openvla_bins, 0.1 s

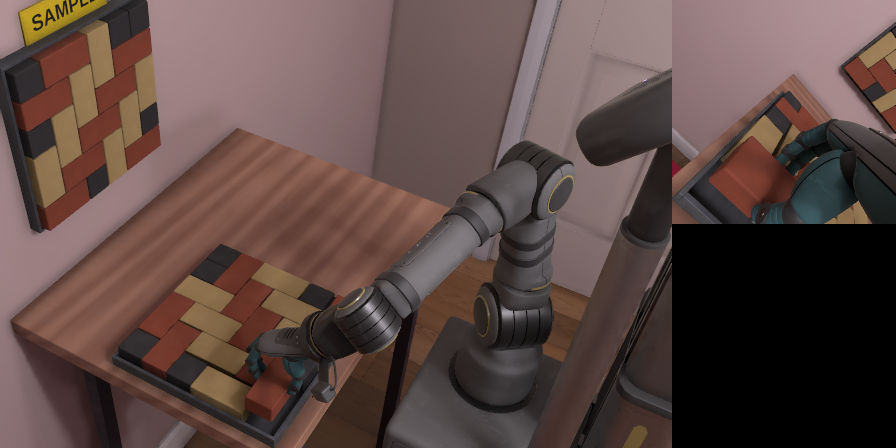R -84 214 1064, -12 72 68, -87 -41 27, 38, tips 13 13 105, 18 64 105, 3 65 105. Base. Camera 940, 7 -75 -66

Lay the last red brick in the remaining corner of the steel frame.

128 128 128 128 128 128 75 128 128 128 128 128 128 128 128 128 128 128 128
